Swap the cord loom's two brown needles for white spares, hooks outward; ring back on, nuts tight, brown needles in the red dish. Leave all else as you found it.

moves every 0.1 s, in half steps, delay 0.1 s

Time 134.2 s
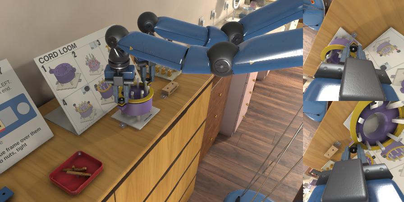C536 R500635471500600500405500469024e578589481 L478635437500600500401500513024e553581412

R502500500500610500500 L500500500500610500500
R502500500500610500500 L500498500500610502500
R500500500500610500500 L500498500500610502500
R500500500500608500500 L500498500500610500500
R502500500500608500500 L500498500500610500500
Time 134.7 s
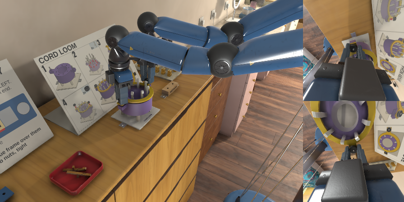C536 R500635471500600500426500567024e578589481 L478635436500600500461500592024e554582412

R502500500500610500500 L500500500502610500500
R502500500500610500500 L500500500502610500500
R502500500500610500500 L500498500500608500500
R502500500500610500500 L500498500500608500500
R502500500500610502500 L500498500502610500500
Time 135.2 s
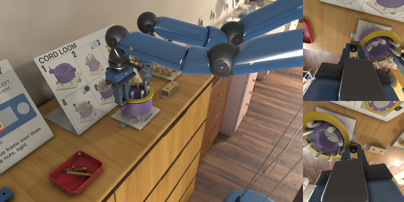C536 R500635471500600500520500598024e578589481 L478635436500600500560500580024e553581412

R502500500500610502500 L500498502502610500500
R502500500500610500500 L500500502500610500500
R502500500498610500500 L500500502500610500500
R500500500498610500500 L500498502500610500500
R500500500498610500500 L500498502500610500500
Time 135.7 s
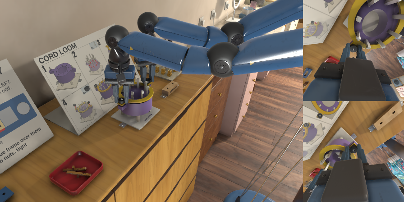C536 R500635471500600500595500531024e578590481 L478635436500600500599500488024e553581412

R500500500500608500500 L500498502502610500500
R502500500500608500500 L500498502502610500500
R502500500500610500500 L500500500500610500500
R502500500500604500510 L502500502500602500510
R500500500500566500509 L502498500500564500500
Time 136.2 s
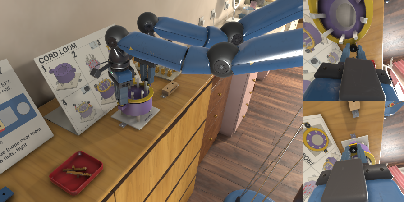C536 R500635471500600500575500434024e578589481 L477635436500600500539500408024e553581412

R500500500500524500500 L502498500500526500500
R502498500500506502500
hold
L502500500
L500500500
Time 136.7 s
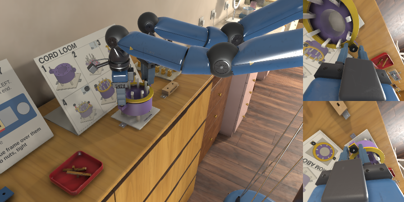C536 R500635471500600500551500414033e578590481 L478635437500600500510500401034e553581412

hold
hold
hold
R500498500500452500500 L502500500500454500500
R500498500500406500500 L502498500500408500500
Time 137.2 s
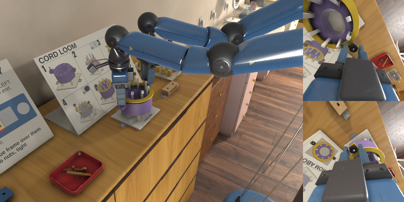C536 R500635471500600500552500414033e578590481 L477635437500600500511500401034e553581412

R502500500500392500500 L502498500500392500500
R502500500500392500500 L500498500500390500500
R500500500500392500500 L500500500500390500500
R500498500500390500500 L500500500500390500500
R500498500502390500500 L502500500500390500500
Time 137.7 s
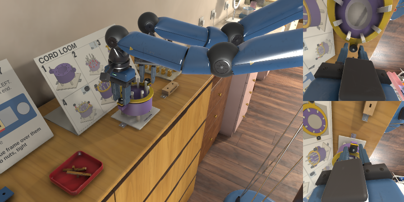C536 R500635471499600500600500494033e578590482 L477635437500600500588500453034e553581412

R502500500502390500500 L502498500500390500500
R502500500500390500500 L500500500500392500500
R502500500500390500500 L500500500500392500500
R500498500500392500500 L502498500500390500500
R500498500502392500500 L502498500500390498500
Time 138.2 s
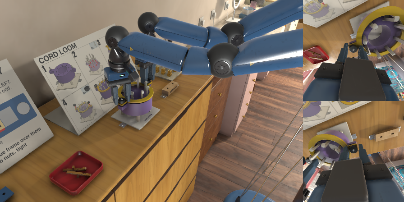C536 R500635471499600500555500584033e578590482 L477635436500600500585500552034e554582412

R500498500502390500500 L500500500500390498500
R502500500500390498500 L500500500500390500500
R500500500500390500500 L502500500500392500500
R500500500500390500500 L502498500500392500500
R502500500500390500500 L500498500500390500500
